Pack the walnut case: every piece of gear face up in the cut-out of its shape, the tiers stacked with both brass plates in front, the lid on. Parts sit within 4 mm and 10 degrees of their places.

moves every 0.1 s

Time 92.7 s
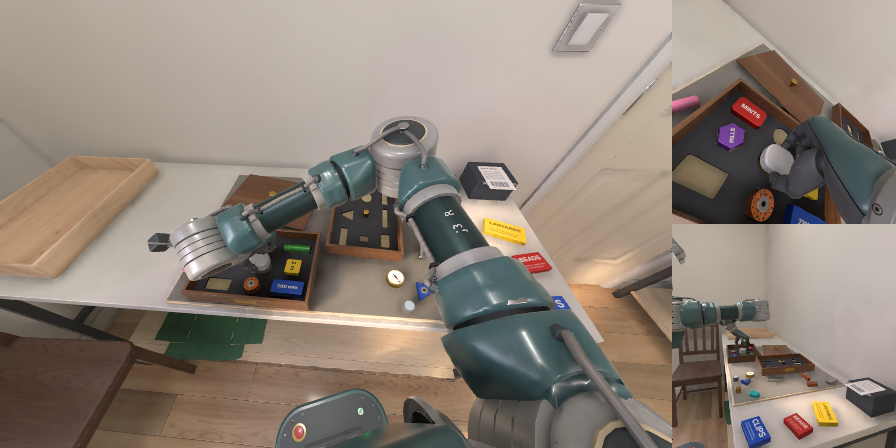C549 R451616321500600500510500599023t515521624i516572626m506545563r490542556l478542551e524550326 E486549

R500505498
R499505498
R499505499t501512498i501487497r500501500
R500504499t500504499i500496499
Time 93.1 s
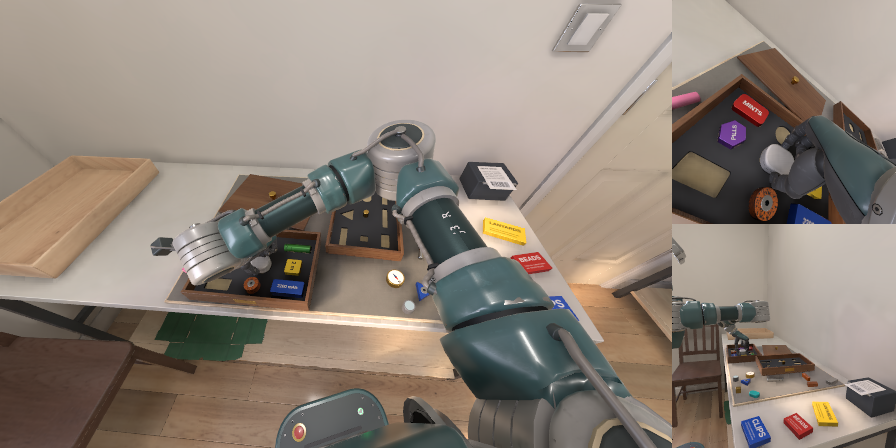C549 R451618321500600500510500599023t515521624i515572625m506545563r490542556l478542551e524551326 E486549

Rt500499500i500501500r500499500
Rt500499500i500501500r500499500
Rt500498500i500502500
Rt500498500i500502500
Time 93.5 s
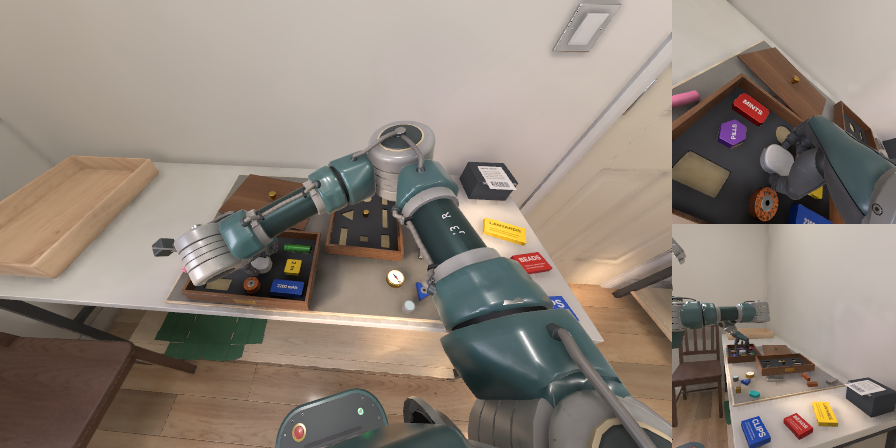C549 R451618321500600500510500599026t515518624i515575626m506545563r490541556l478542551e524552326 E486549

R499499499t500496500i500505500m500500502r500500501l500499501
Ri500503500m500499506r500499504
Rt500498500m500500506r500501505l501498505
Rm500500506r500499506l501499503
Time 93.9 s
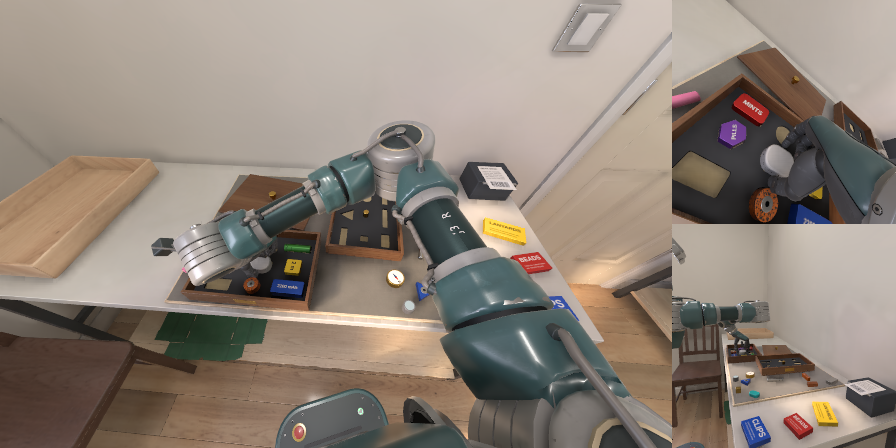C549 R451618321500600500510500599031t515515624i515578626m506544569r490541560l478540554e524551326 E486549

Rm500500505l501499506
Rm500499505r500498504
Rr500500502l500499504
Rr500500502
hold
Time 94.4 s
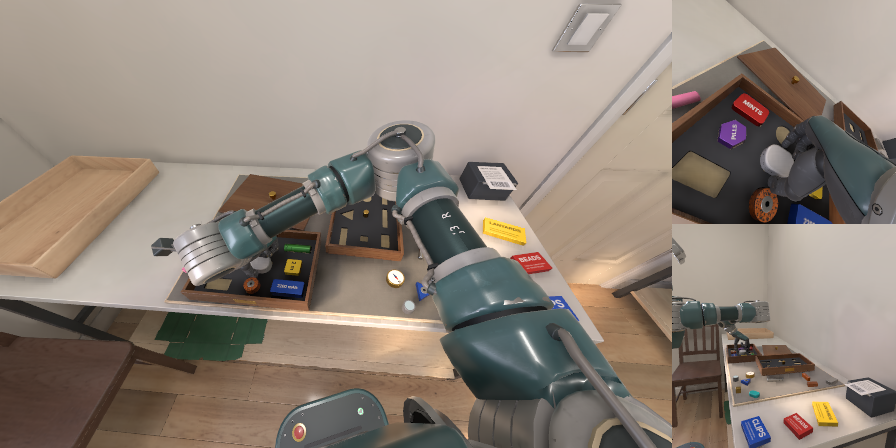C549 R451618321500600500510500599031t515515624i515578626m506543574r490540565l478539559e524551326 E486549

R500499499r500500501
R500495499
R500490499
R499484499
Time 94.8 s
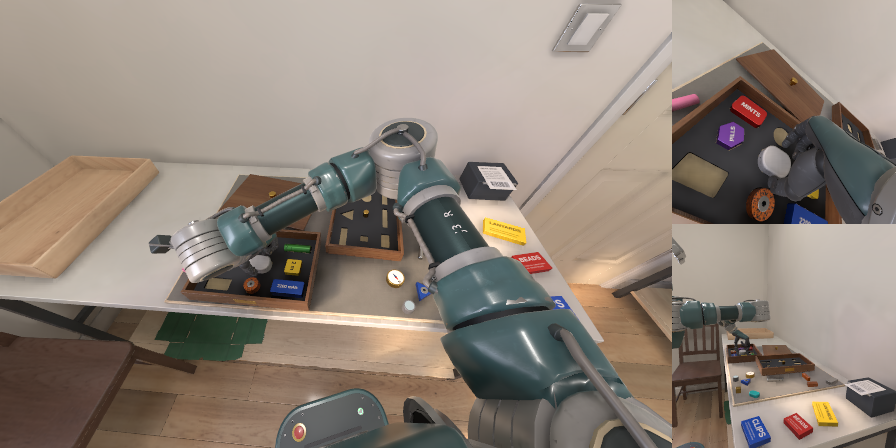C549 R451616321500600500510500599031t515515624i515578626m506543574r490540566l478539560e524550326 E486549

R502479500t501498500i500503500
R516480508500499500500t501492500i500508500e523486502
R531485517500498500500t500490500i500510500e542486503
R542492523500497500500e552491501
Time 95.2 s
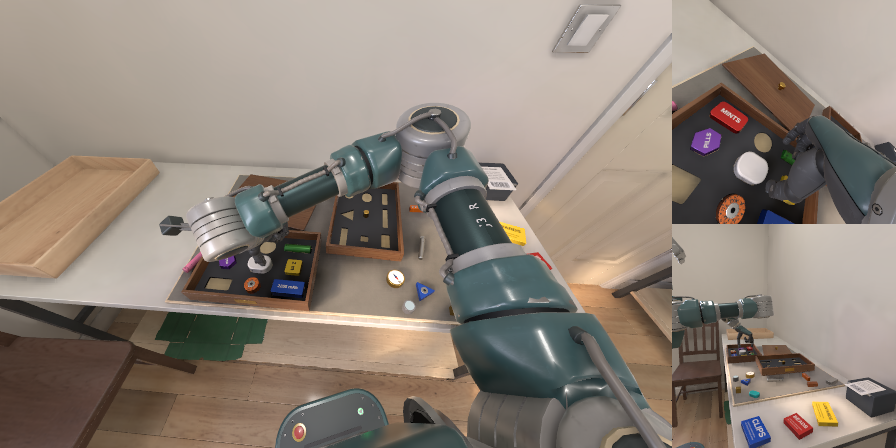C549 R460609326500600500508500600042t515507624i515587626m506543574r490540566l478539560e533545326 E486549

R546497525500497500500e558497498
R547499526500497500500t500499500e560499494
R547500526500497500500e561500490
R547499525500497500500e558500485
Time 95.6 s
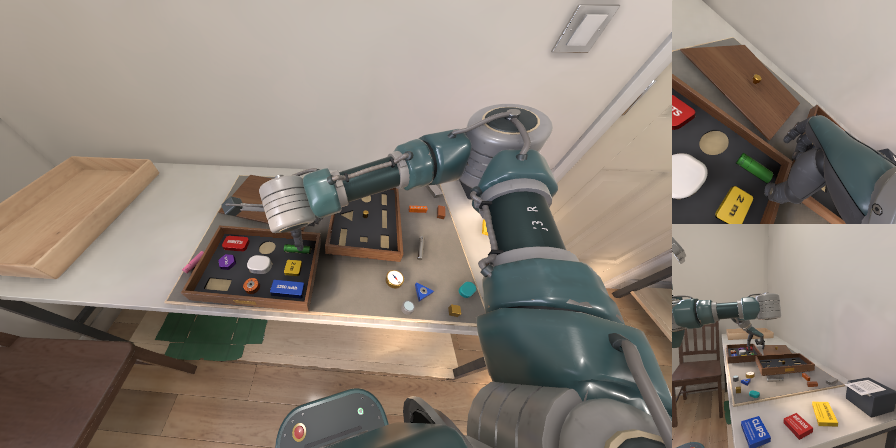C549 R480609337499600500504500600046t515505624i515588626m506543574r490540566l478539560e558545324 E486549

R547500525500497500500e556502481
R547500525500497500500e552504478
R547499526500497500500e550503475
R547499526500496500500
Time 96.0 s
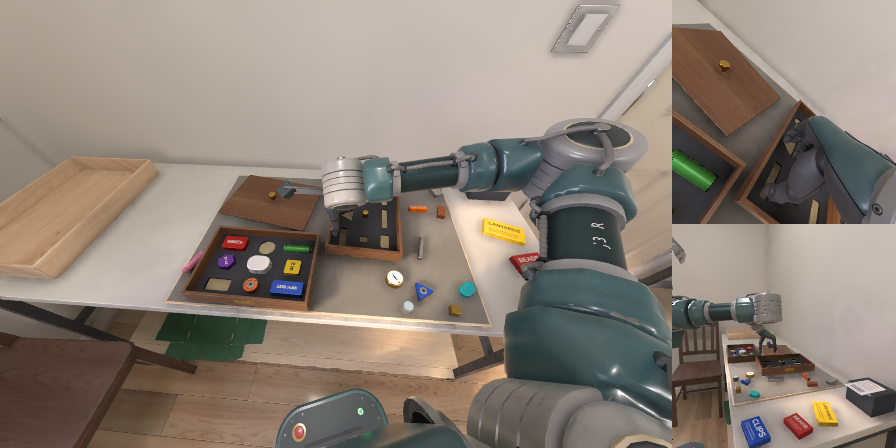C549 R500609348499600500499500600046t515505624i515588626m506543574r490540566l478539560e580545315 E486549

R547499526500496500500
R547499525500497500500
R547499525500497499500
R546499525500497499500e527503474
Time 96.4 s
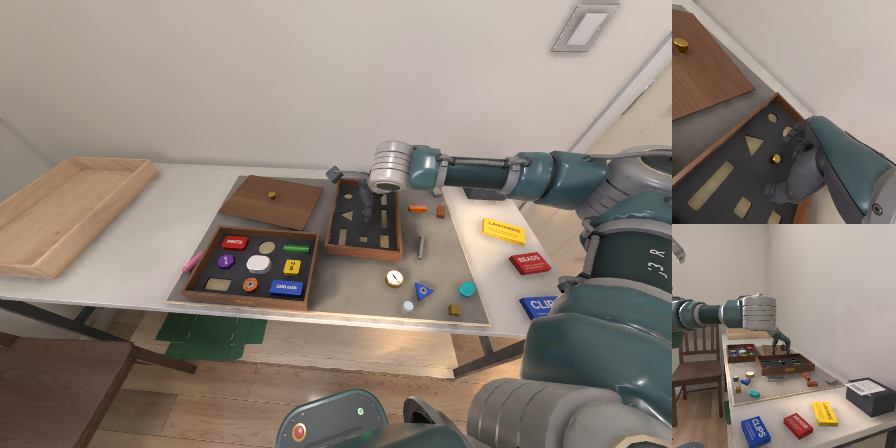C549 R520608360500600499494501600046t515505624i515588626m506543574r490540566l478539560e596548303 E486549

R546499526501497500500e525502474
R547499526501497500500
R548499525500497500500
R547499525500497500500
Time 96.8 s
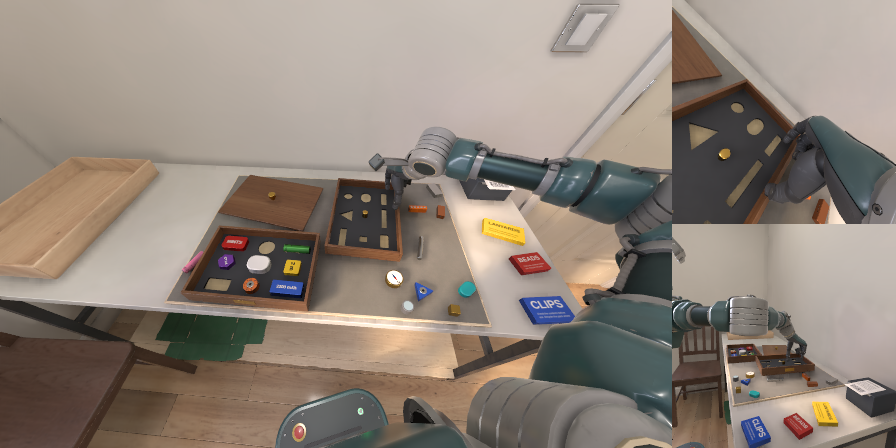C549 R540608371500600499489501599046t515505624i515588626m506543574r490540566l478539560e604550293 E486549

R546499525501497500500
R546499525501497500500
R547499525500497500500
R547499525500497500500e501500498
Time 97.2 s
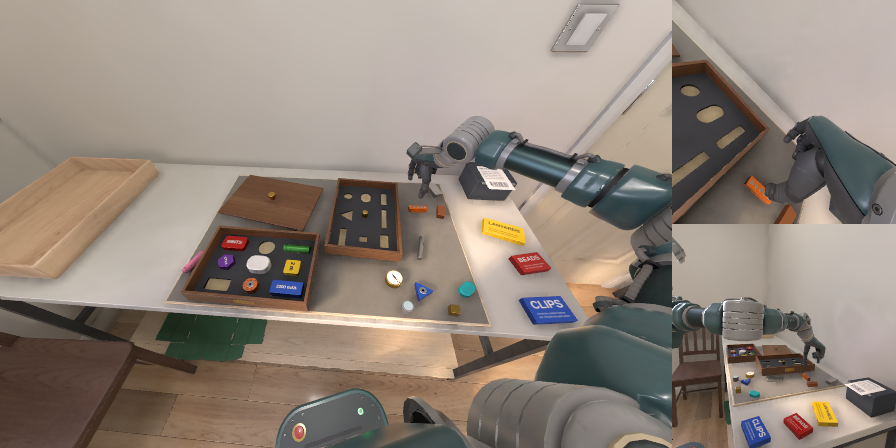C549 R559608382499600499485501599046t515505624i515588626m506543574r490540566l478539560e608552288 E486549

R546499525501496499500e499498501
R542498523501497499500
R537498520501497500500
R526499514
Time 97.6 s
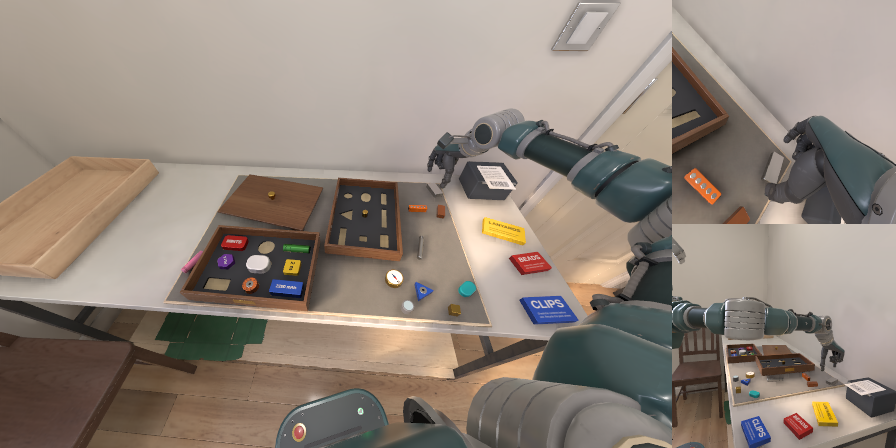C549 R575608391499600499481501598046t515505624i515588626m506543574r490540566l478539560e607551289 E486549

R517499508
R507499503500499499500
hold
R499499499
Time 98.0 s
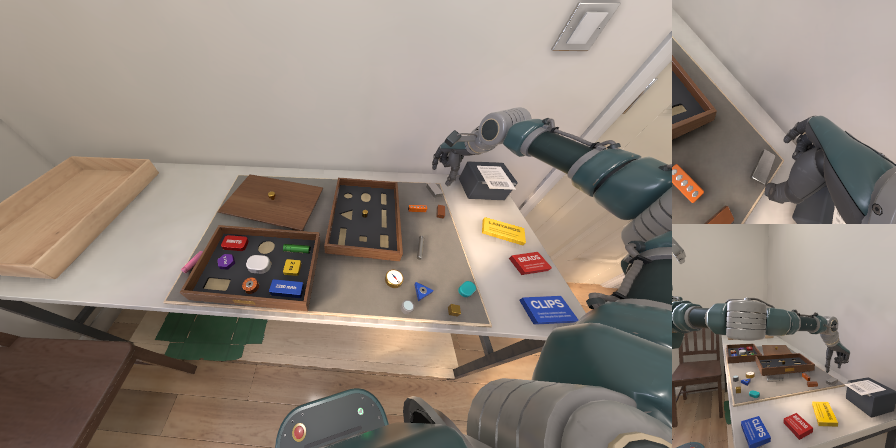C549 R580608394500600499479501598046t515505624i515588626m506543574r490540566l478539560e606551291 E486549

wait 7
R499498498
hold
hold
R499499499
hold
R499500499
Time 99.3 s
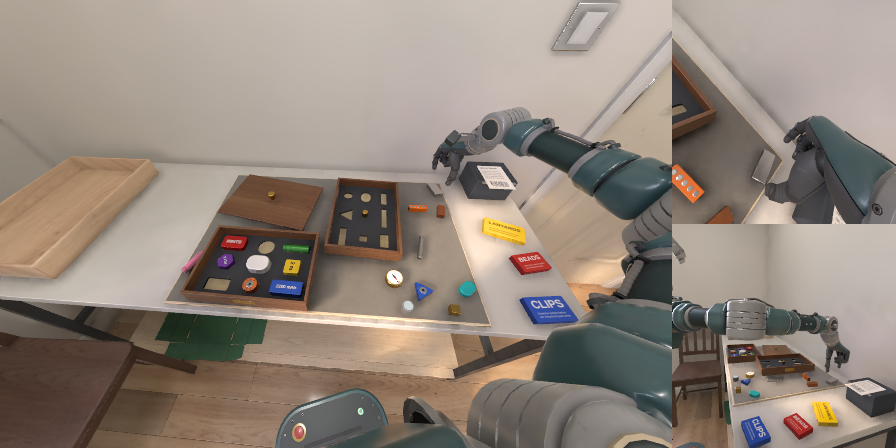C549 R580608394500600499479501598046t515505624i515588626m506543574r490540566l478539560e606551290 E486549

R499506499
R499513499
R499522499501499499500
R499528499t500502500i500498500
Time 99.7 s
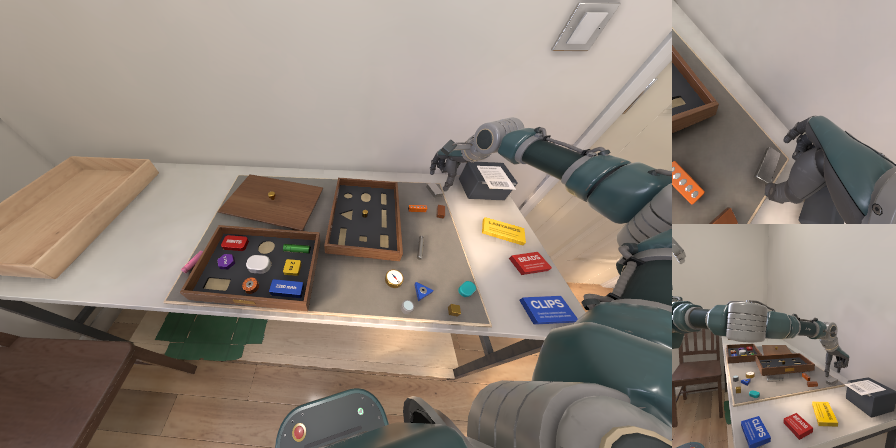C549 R580613394500600500479500598046t515505624i515588626m506543574r490540566l478539560e606553291 E486549

R499526499t500504500i500496500
R499518499t500502500i500499500
R499508499t500505500i500496500
R499502498t500499500i500501500
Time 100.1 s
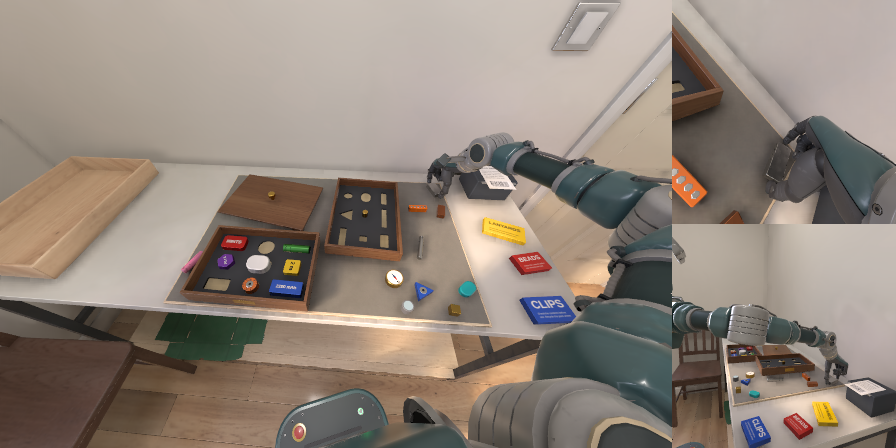C549 R579622394500600500478500598040t515509624i515585626m506543574r490540566l478539560e605555292 E486549

Rt500499500
Rt500502500i500498500
Rt500508500i500491500
Rt500502500i500498500
Rt500508500i500493500m500500498r500501499l501500499
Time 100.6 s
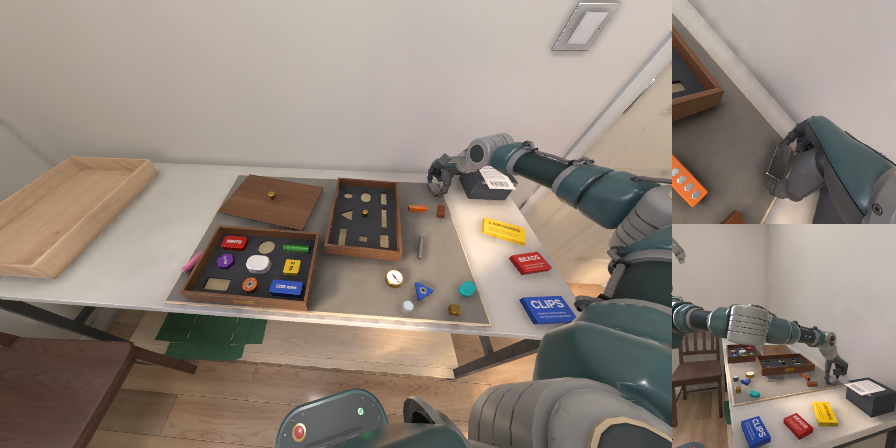C549 R579622394500600500478500598036t515512624i515582626m506543574r490540566l478539560e605555292 E486549

Rt501514499i501488499m500500497r500500497l501500497
Rt501517498i501483498m500500497
Rm500500497r500500497
Rt501518497i502481497m500500497r500500497l501501497
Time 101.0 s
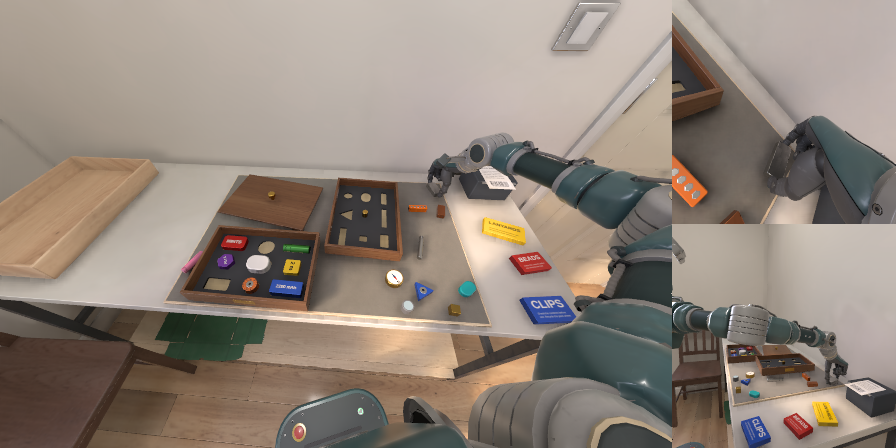C549 R579622394500600500478500598032t515515625i515580626m506543570r490540562l479539557e605555292 E486549

Rm500500497
Rm500500497r500500497
Rm500500497r500501497l500500498
R499498499
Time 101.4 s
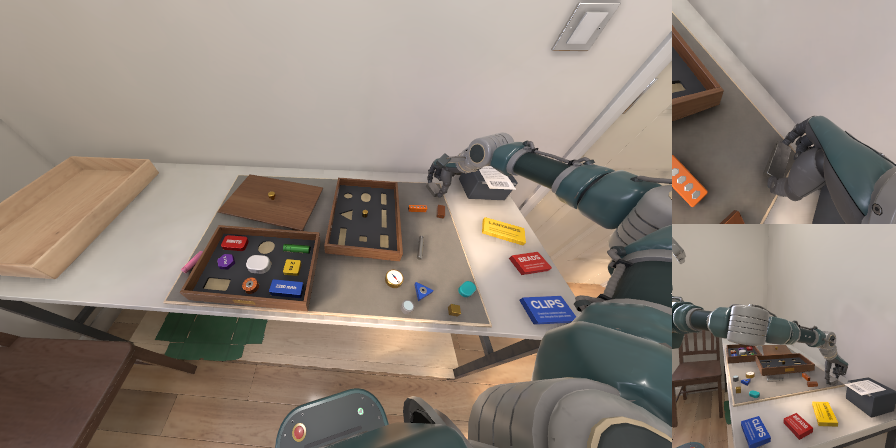C549 R579622394500600500478500598032t515515624i515580626m506544566r490540559l479540554e605555292 E486549

R499493499m500500497r500501498l500500498
R499486498500499500500
R498473497e501491497
R493464495500499500500m500501498r499501499l500501499
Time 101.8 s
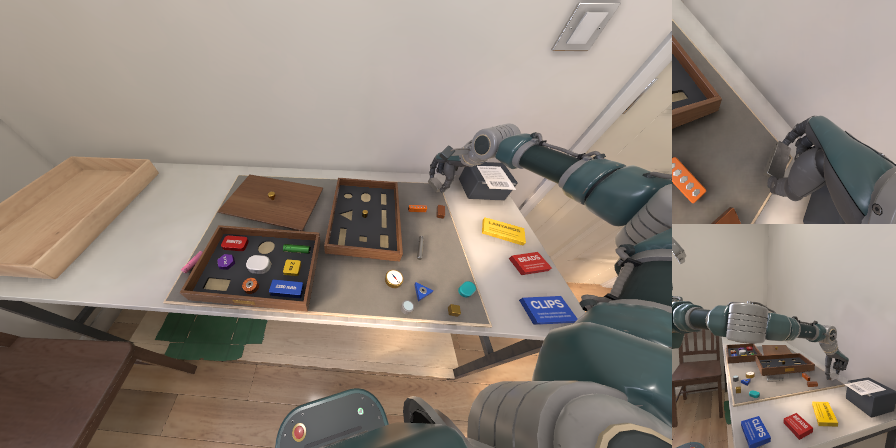C549 R579614394500600500478500597032t515515624i515580626m507544564r490541557l479540552e606553291 E486549

R477468487500495501500
R462480479500491501500
R453490474500489501500m500501500r500501499l500501499
R450496472500488501500
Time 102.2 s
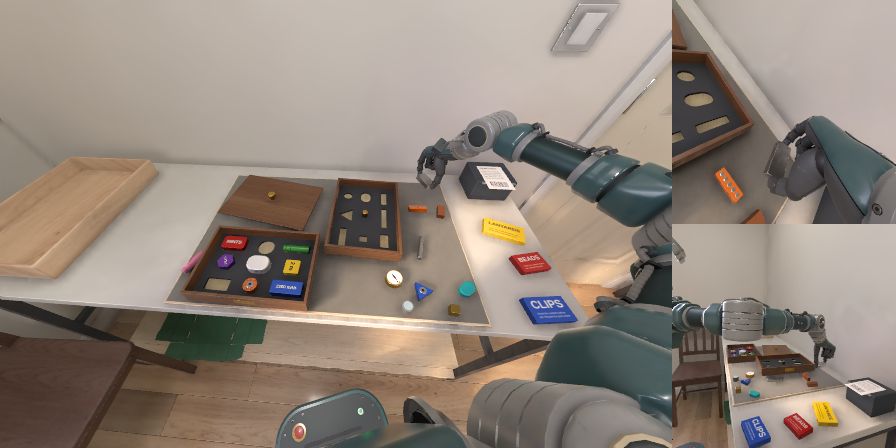C549 R563607385499600500465499594033t515515624i515580626m506545563r490542556l478541551e608552288 E486549

R450500471500488501500
R450500471500488501500e500497499
R450499471500488501500
R450498472500488502500
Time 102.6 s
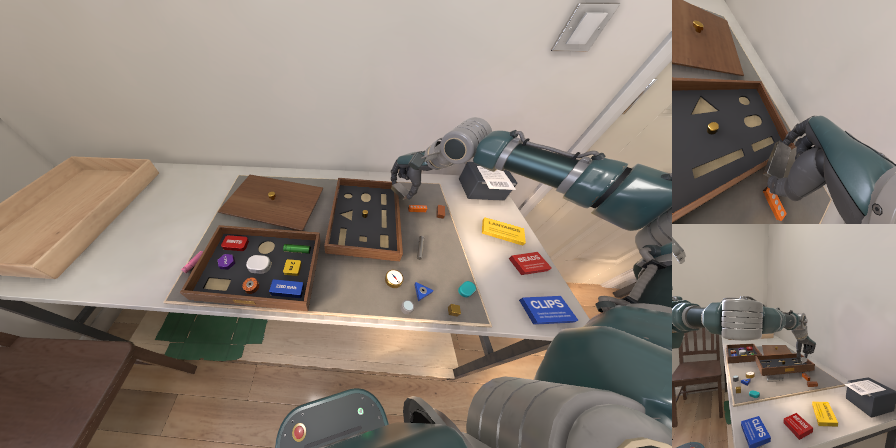C549 R543607373498600501449498586033t515515624i515580626m506545563r490542556l478542551e608551288 E486549

R450500472500488502500
R449500472500488501500
R449499472500488501500
R450499471501488501500e489496514
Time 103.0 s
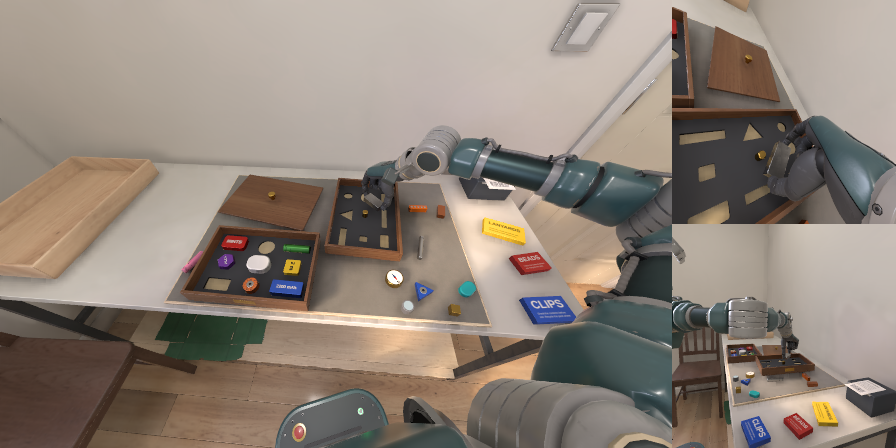C549 R522607362496600500435497576033t515515624i515580626m506545563r490542556l478542551e605551292 E486549

R450499471501489502500e488495515
R450499471501489502500e484495518
R450500472500488501500
R450499472501488501500
